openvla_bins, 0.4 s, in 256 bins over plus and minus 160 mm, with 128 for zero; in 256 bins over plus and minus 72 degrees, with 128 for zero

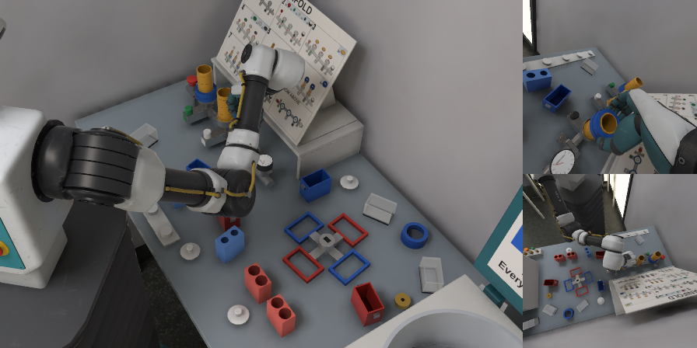R -37 -139 1493, 0 67 74, -77 -48 43, 53, tips 15 12 124, 21 81 125, 4 80 126, -12 75 122, -28 76 109. Base. Camera 1186, 0 -67 -74

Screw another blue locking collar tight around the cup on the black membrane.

128 144 146 128 128 128 102 129 129 128 128 128 128 128 128 128 128 128 128 128 128 128 128 128 128
